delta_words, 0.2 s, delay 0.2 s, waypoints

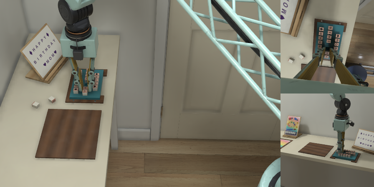R -201 991 1060, 0 100 0, 100 0 -3, 22. Base. Camera 1035, 1 70 71, 100 -1 0

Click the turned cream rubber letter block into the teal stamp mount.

R up 4 tipaway 0 open 1 B499500500
